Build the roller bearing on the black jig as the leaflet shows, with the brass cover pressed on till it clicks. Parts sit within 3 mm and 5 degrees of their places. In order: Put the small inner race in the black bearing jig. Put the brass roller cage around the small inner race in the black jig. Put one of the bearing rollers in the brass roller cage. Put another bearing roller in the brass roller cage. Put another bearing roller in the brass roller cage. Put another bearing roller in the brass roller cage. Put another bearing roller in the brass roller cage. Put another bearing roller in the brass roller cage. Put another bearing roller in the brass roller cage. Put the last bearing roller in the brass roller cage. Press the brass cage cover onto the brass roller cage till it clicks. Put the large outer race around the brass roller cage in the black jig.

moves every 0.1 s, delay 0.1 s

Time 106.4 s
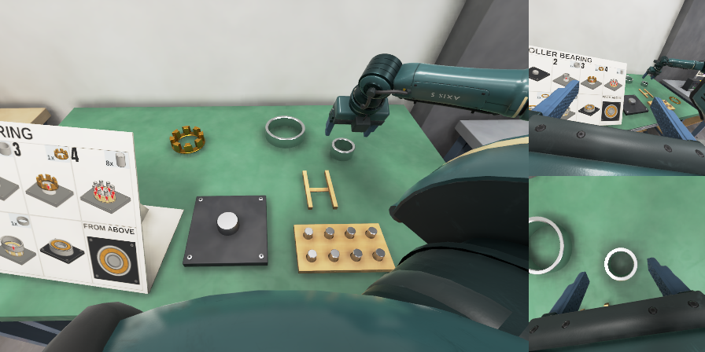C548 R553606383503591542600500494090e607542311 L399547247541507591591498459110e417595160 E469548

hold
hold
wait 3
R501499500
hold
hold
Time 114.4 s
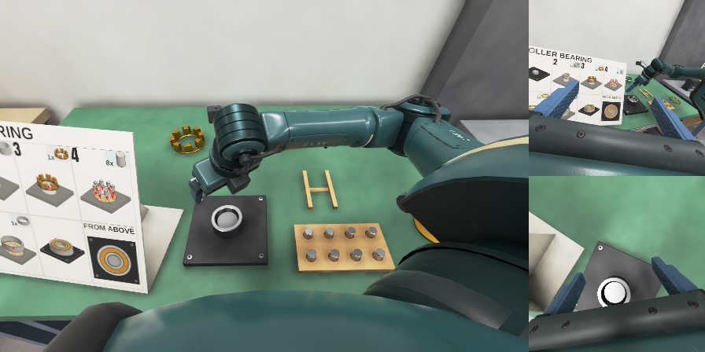C548 R475601337474590534580500560107e562564336 L399547247541507591591498459110e417595160 E469548

R477500550503508501500
R474500549503508501500
R472500547503508501500
R470500546503508501500
R469500546503508502500
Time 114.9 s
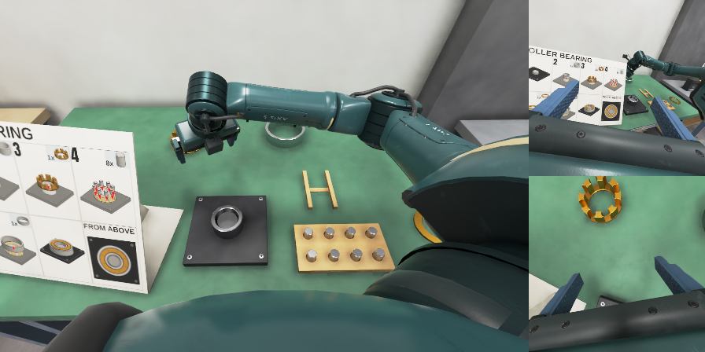C548 R463600364478588542588499547110e549563338 L399547247541507591591498459110e417595160 E469548

R469503545503508502500
R470506545503508501500
R471513541503508501500
R474522536503507501500
R481526527502504501500
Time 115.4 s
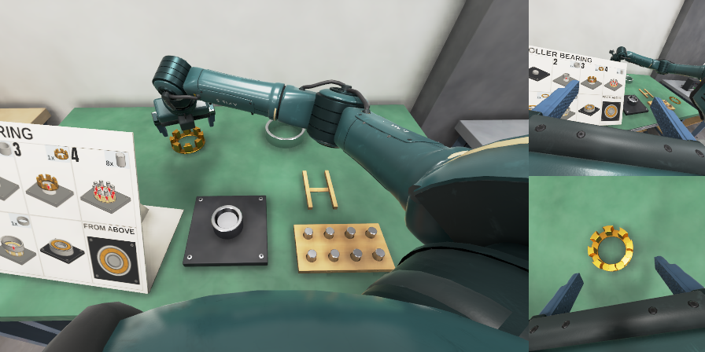C548 R446603388483586547594500533110e526561337 L399547247541507591591498459110e417595160 E469548

R491523514502502501500
R498516504
R500508500501500500500
hold
hold
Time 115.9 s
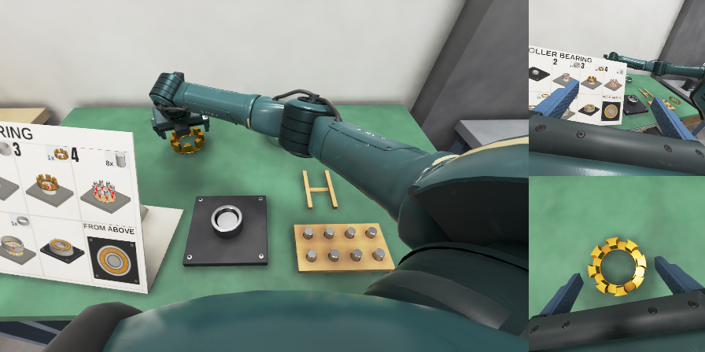C548 R441613395485585550596500529110e516562333 L399547247541507591591498459110e417595160 E469548

hold
hold
R498502503
R497504507
R497505508
R497505507
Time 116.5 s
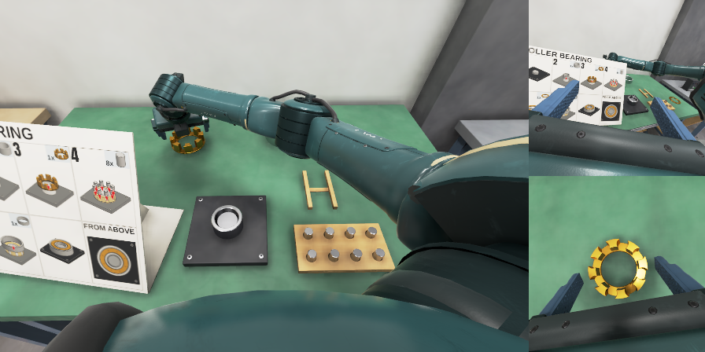C548 R441614396485585550596500529110e514562332 L399547247541507591591498459110e417595160 E469548

R498504504
R499504501
R500508501
R500511500
R500512500
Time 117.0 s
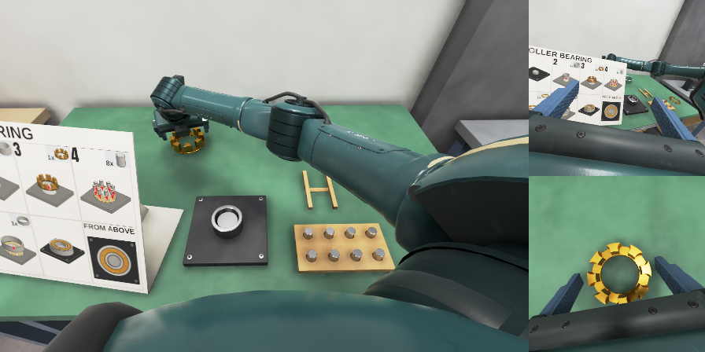C548 R440617398485585550596500529110e511562330 L399547247541507591591498459110e417595160 E469548

R500511500
R500507500
hold
hold
R501500500500500500477
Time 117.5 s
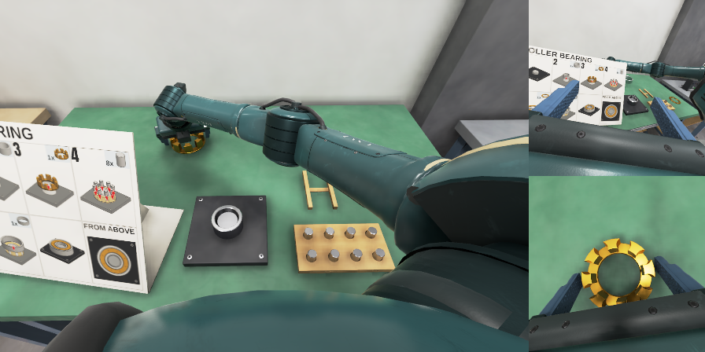C548 R440621398485585550596500529110e510564329 L399547247541507591591498459110e417595160 E469548

hold
hold
hold
R500499500
R499493500
R499484500
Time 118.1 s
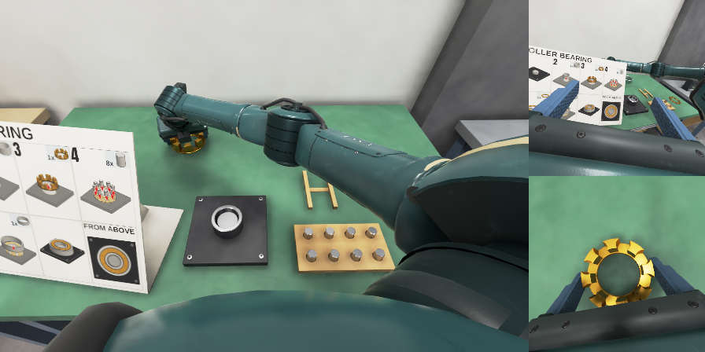C548 R440621398485585550596500529097e510564329 L399547247541507591591498459110e417595160 E469548

R499469500
R500458497500499500500
R501457487500495500500
R504464473500490500500
R506474462500486500500
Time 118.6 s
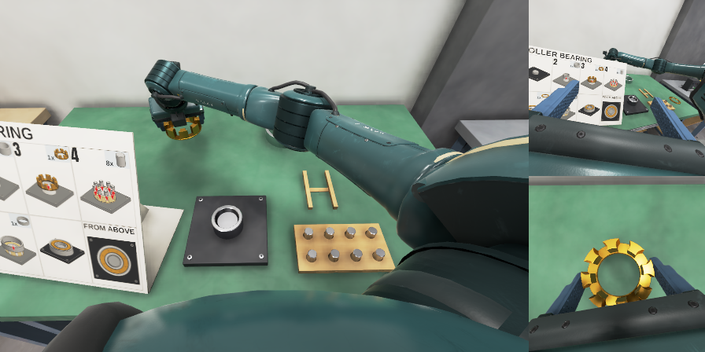C548 R440605396483585549595500532097e516558334 L399547247541507591591498459110e417595160 E469548

R507483456500484500500
R506489453499483500500
R506491453499482500500
R507492454500483500500
R506492458500485500500
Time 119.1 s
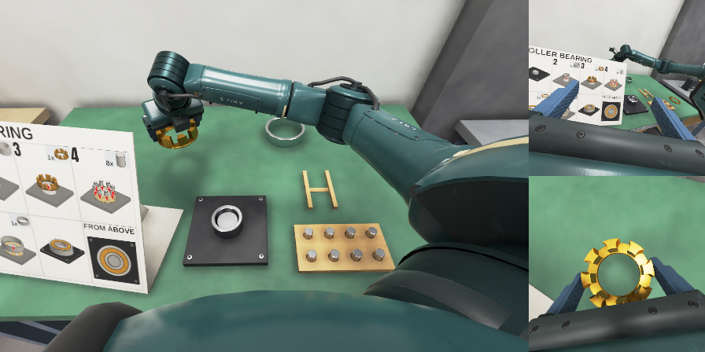C548 R444596373470585542581500558097e534560338 L399547247541507591591498459110e417595160 E469548

R504494468499488500500
R503497479499492500500
R502498490500496500500
hold
hold
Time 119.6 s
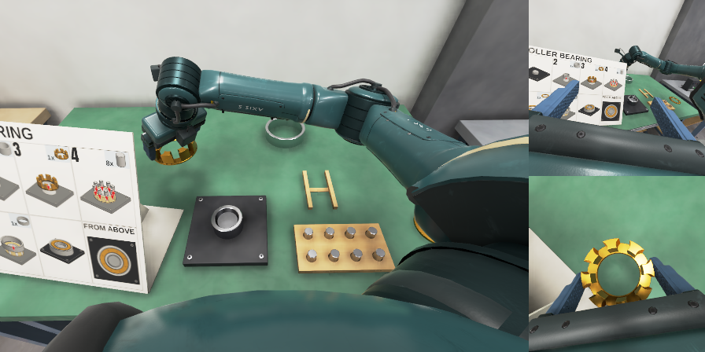C548 R446594359462585536569500572097e541561339 L399547247541507591591498459110e417595160 E469548

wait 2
B499500499
B493499491
R500499499 B482498475
B471498458
B461497446
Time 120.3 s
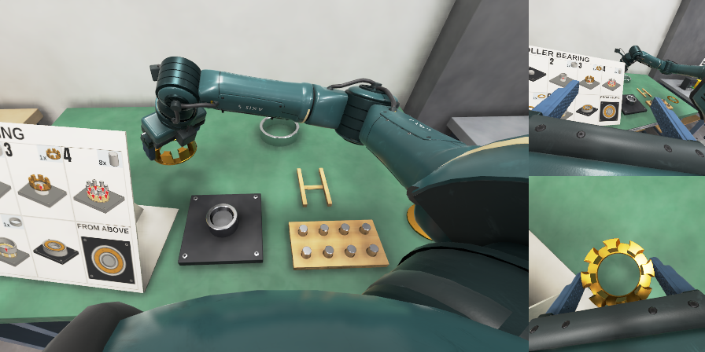C548 R446594358463586536569500572097e542560338 L399548247541507591591497459110e418595160 E469548

B455497438
B454497434
B456498436
B461498445
B470498457
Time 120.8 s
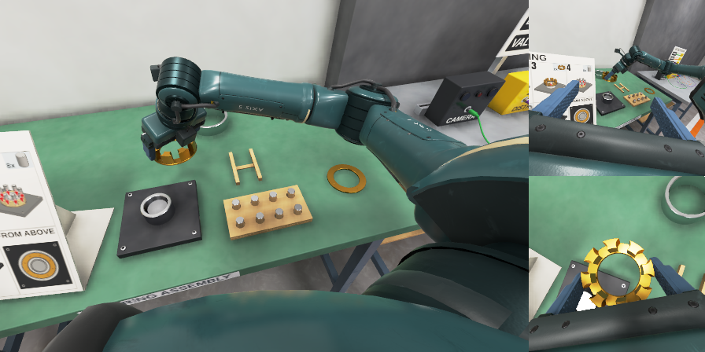C548 R446593358462585536569500573097e541561339 L399547247541507591591498459110e417595160 E468548

B481498473
B493499489
hold
hold
hold
